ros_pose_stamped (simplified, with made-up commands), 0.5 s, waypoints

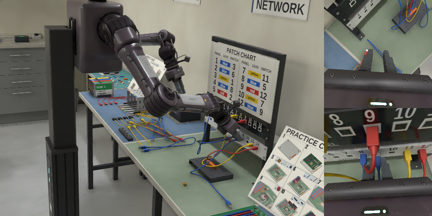R 610 -281 160, 67 1 -74, 1 -100 0, 13. L 487 45 287, 28 -32 -90, -76 -64 -1, 23. Base. Camera -368 -1571 805, 40 86 -31, 91 -41 4
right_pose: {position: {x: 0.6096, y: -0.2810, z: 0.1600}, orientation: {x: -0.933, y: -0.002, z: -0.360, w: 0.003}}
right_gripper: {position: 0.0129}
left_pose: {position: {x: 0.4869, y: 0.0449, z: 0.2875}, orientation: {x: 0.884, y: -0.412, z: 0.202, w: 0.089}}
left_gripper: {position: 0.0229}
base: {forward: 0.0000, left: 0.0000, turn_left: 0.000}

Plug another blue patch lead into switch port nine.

right_pose: {position: {x: 0.6165, y: -0.2809, z: 0.1602}, orientation: {x: -0.932, y: -0.002, z: -0.362, w: 0.003}}
right_gripper: {position: 0.0000}
left_pose: {position: {x: 0.4875, y: 0.0450, z: 0.2871}, orientation: {x: 0.884, y: -0.412, z: 0.201, w: 0.089}}
base: {forward: 0.0000, left: -0.0001, turn_left: 0.000}
